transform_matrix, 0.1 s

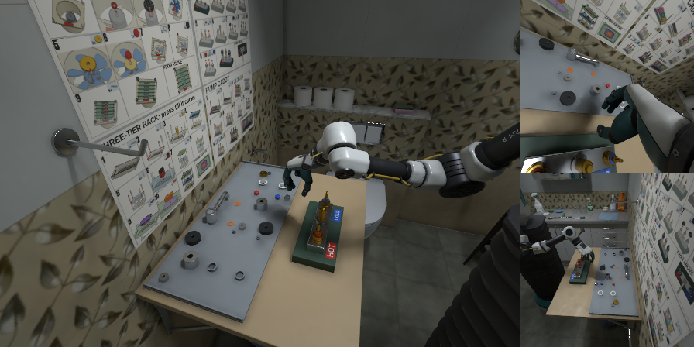R 445 -441 153, 1 0 -100, 70 -71 0, 32, tips 15 23 124, 24 70 125, 6 71 125, -10 40 66, -21 39 59. Base. Camera 546 203 638, 1 -84 -55, -100 1 -3
matrix: 0.710 0.705 0.005 0.445 0.705 -0.710 0.000 -0.441 0.003 0.004 -1.000 0.153; gripper: 0.032; thumb: 0.015 0.023 0.124; index: 0.024 0.070 0.125; middle: 0.006 0.071 0.125; ring: -0.010 0.040 0.066; little: -0.021 0.039 0.059
base: 0.000 0.000 0.000

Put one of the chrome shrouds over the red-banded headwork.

matrix: 0.710 0.705 0.004 0.445 0.705 -0.710 -0.001 -0.441 0.002 0.003 -1.000 0.153; thumb: 0.015 0.024 0.124
base: 0.041 -0.006 0.065
